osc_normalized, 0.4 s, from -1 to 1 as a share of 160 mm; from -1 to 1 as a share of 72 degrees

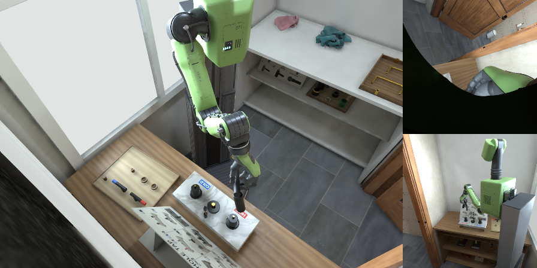R 555 -160 369, 14 -49 -86, 55 76 -34, 16, tips 15 32 124, 23 62 125, 6 64 125, -10 43 55. Camera 911 -387 1160, -59 19 -79, 34 94 -3

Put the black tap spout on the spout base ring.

[-0.114, -0.060, -0.231, 0.028, 0.073, -0.123, 0.98, 0.000, 0.000, 0.000, 0.000, 0.000, 0.000, 0.000, 0.000, 0.000, 0.000, 0.000, 0.000]
